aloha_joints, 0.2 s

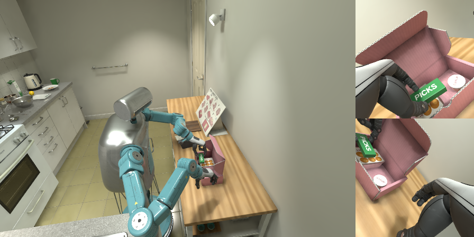R joints 54 79 -34 133 70 -73 37, 440 -303 130, 0 0 -100, 97 25 0, 66, tips 15 6 124, 21 87 126, 4 87 125. L joints 78 11 -73 115 31 -94 82, 476 -67 111, 10 -22 -97, -98 15 -14, 15, tips 16 -25 124, 15 -65 125, 7 -45 63. Torso joints 259. Base. Camera 268 -893 911, 7 85 -52, 99 -13 -6
[1.365, 0.196, -1.267, 2.000, 0.535, -1.638, 1.436, 0.16, 0.016, -0.025, 0.124, 0.015, -0.065, 0.125, 0.007, -0.045, 0.063, 0.942, 1.380, -0.594, 2.326, 1.223, -1.277, 0.637, 0.69, 0.015, 0.006, 0.124, 0.021, 0.087, 0.126, 0.004, 0.087, 0.125, 0.259, 0.000, 0.000, 0.000]

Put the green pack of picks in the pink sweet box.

[1.385, 0.060, -1.292, 1.799, 0.504, -1.569, 1.416, 0.00, 0.017, -0.036, 0.121, 0.016, -0.055, 0.123, 0.007, -0.045, 0.063, 0.941, 1.380, -0.594, 2.326, 1.223, -1.274, 0.637, 0.69, 0.015, 0.006, 0.124, 0.021, 0.087, 0.126, 0.004, 0.088, 0.125, 0.259, 0.000, 0.000, 0.000]
